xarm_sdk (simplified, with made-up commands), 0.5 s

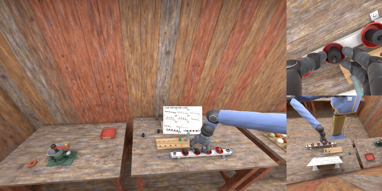R 496 -573 98, 3 0 -100, 63 77 1, 32, tips 0 -28 177, 15 26 178, -15 27 178. Base. Camera 143 -31 884, 85 -20 -50, -23 -97 -1
arm.set_servo_cartesian([496.2, -572.9, 97.5, 179.3, 1.3, 140.6])
arm.set_gripper_position(179)
arm.move_thumb(0.0, -28.1, 176.9)
arm.move_index(15.2, 26.4, 178.4)
arm.move_middle(-15.2, 26.5, 178.0)
base.move(0.0, 0.0, 0.0)

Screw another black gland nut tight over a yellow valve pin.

arm.set_servo_cartesian([497.3, -574.0, 97.3, 179.1, 1.3, 194.3])
arm.set_gripper_position(177)
arm.move_thumb(0.0, -27.9, 176.9)
arm.move_index(15.2, 26.5, 178.3)
arm.move_middle(-15.2, 26.0, 177.9)
